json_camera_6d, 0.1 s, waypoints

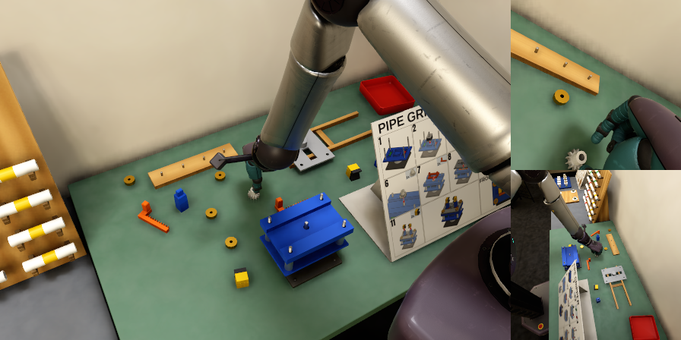R -3 25 1008, 0 68 73, -23 -71 67, 15, tips 15 26 124, 15 69 125, 6 43 74, -10 40 66, -22 39 60. Camera 807, 0 -68 -73
{"arm": {"position": [-0.003, 0.025, 1.008], "rotation": [-0.974, 0.162, -0.157, -0.225, -0.712, 0.665], "gripper": 0.015, "thumb": [0.015, 0.026, 0.124], "index": [0.015, 0.069, 0.125], "middle": [0.006, 0.043, 0.074], "ring": [-0.010, 0.040, 0.066], "little": [-0.022, 0.039, 0.060]}}

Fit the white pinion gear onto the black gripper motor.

{"arm": {"position": [-0.004, 0.042, 1.027], "rotation": [-0.973, 0.165, -0.161, -0.230, -0.711, 0.665], "gripper": 0.010, "thumb": [0.015, 0.031, 0.123], "index": [0.015, 0.065, 0.125], "middle": [0.006, 0.043, 0.073], "ring": [-0.010, 0.041, 0.066], "little": [-0.021, 0.039, 0.059]}}
